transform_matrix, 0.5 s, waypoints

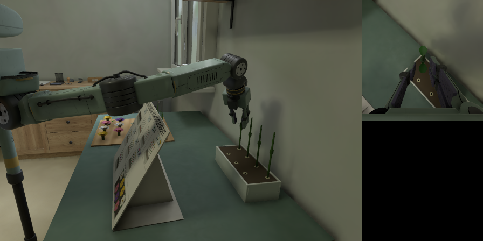R 970 15 192, 36 35 -87, 70 -71 0, 31. Base. Camera 565 -778 465, 20 93 -31, 98 -21 2
matrix: 0.619 0.700 0.356 0.970 0.606 -0.714 0.350 0.015 0.500 -0.001 -0.866 0.192; gripper: 0.031
base: 0.000 0.000 0.000

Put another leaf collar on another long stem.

matrix: 0.622 0.696 0.360 0.937 0.602 -0.718 0.349 0.016 0.501 0.000 -0.865 0.236
